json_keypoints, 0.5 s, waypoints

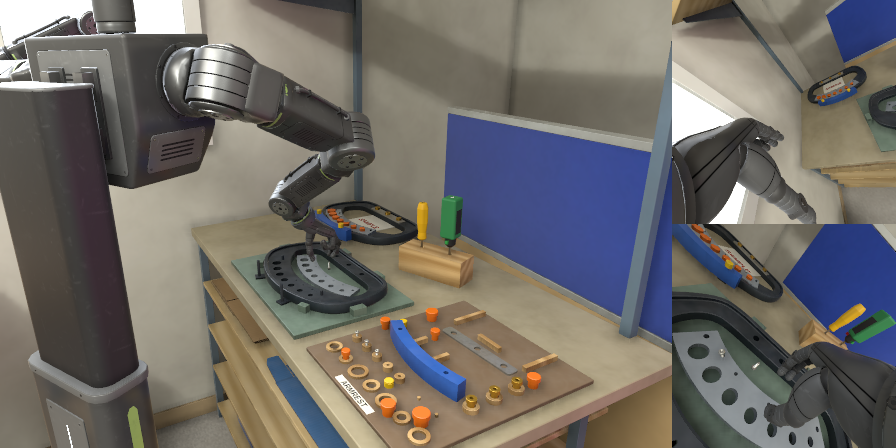R 511 -79 76, 0 0 -100, 87 -49 0, 40, tips 13 15 104, 20 66 105, 5 69 105, -8 34 55, -18 32 50. L 383 402 488, 0 0 -100, -100 0 0, 81, tips 13 10 103, 18 -89 104, 3 -90 105, -11 -90 102, -24 -88 86. Base. Camera -530 -805 609, 79 52 -33, 54 -84 -2
{"right": {"points": [510.4, -78.7, 195.5, 484.4, -64.2, 75.5, 537.1, -93.4, 75.6], "thumb": [12.6, 14.6, 104.4], "index": [19.6, 66.3, 105.5], "middle": [5.4, 68.7, 105.1], "ring": [-8.5, 33.8, 55.3], "little": [-18.3, 32.4, 49.6]}, "left": {"points": [382.3, 402.1, 608.0, 332.6, 401.7, 487.8, 433.2, 401.8, 488.3], "thumb": [12.7, 10.4, 103.3], "index": [17.7, -89.1, 104.2], "middle": [3.3, -89.5, 105.2], "ring": [-10.5, -90.1, 102.1], "little": [-23.6, -87.9, 85.7]}, "base": [0.0, 0.0, 0.000]}

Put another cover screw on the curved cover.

{"right": {"points": [508.8, -79.1, 183.1, 489.8, -68.5, 63.1, 528.5, -89.9, 63.2], "thumb": [12.6, 21.0, 103.9], "index": [19.6, 58.9, 105.0], "middle": [5.4, 59.9, 104.6], "ring": [-8.5, 33.8, 55.5], "little": [-18.0, 32.5, 49.6]}, "left": {"points": [382.3, 402.1, 608.0, 332.6, 401.7, 487.8, 433.2, 401.7, 488.3]}, "base": [-0.1, -0.1, 0.000]}
